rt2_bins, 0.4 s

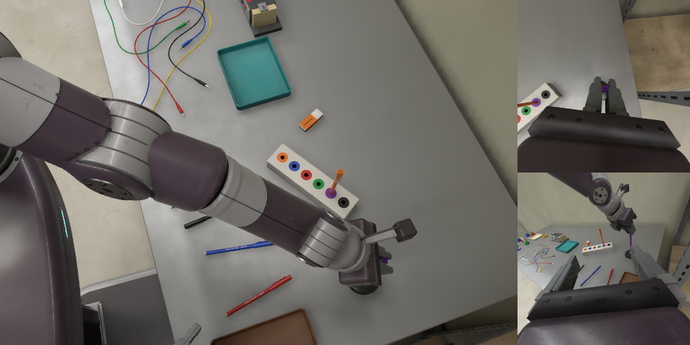R 313 -149 1065, 78 60 -18, 60 -80 -5, 94. L 601 -74 967, 56 -15 -81, -27 -96 -1, 13. Camera 364 -160 1721, 10 37 -92, 96 -26 0

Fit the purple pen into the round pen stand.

0 128 128 128 128 128 128 0 128 128 120 128 128 128 255
